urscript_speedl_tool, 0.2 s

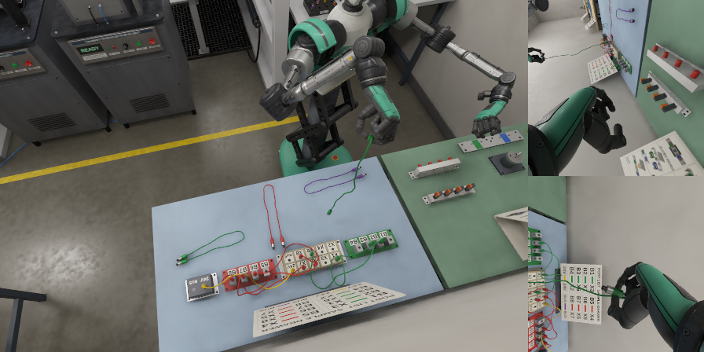R 245 600 412, -39 74 -54, 80 -1 -60, 3, tips 18 35 106, 19 60 108, 6 45 62, -10 43 56, -22 42 50. L 855 931 653, 23 51 -83, 97 -1 26, 15, tips 17 -26 106, 17 -68 108, 6 -43 74, -10 -40 66, -21 -39 59. Base. Camera 2021, -3 88 47, 100 3 0

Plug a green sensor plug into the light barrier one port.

speedl(in_tool([0.000, 0.000, 0.000, 0.00, 0.00, 0.00]), a=5) # right
rq_move(255) # right
set_thumb([0.000, 0.000, 0.000]) # right
set_index([0.000, 0.000, 0.000]) # right
set_middle([0.000, 0.000, 0.000]) # right
set_ring([0.000, 0.000, 0.000]) # right
set_little([0.000, 0.000, 0.000]) # right
speedl(in_tool([0.000, 0.000, 0.000, 0.00, 0.00, 0.00]), a=5) # left
rq_move(216) # left
set_thumb([0.000, 0.000, 0.000]) # left
set_index([0.000, 0.000, 0.000]) # left
set_middle([0.000, 0.000, 0.000]) # left
set_ring([0.000, 0.000, 0.000]) # left
set_little([0.000, 0.000, 0.000]) # left
set_base([0.000, 0.000, 0.00])
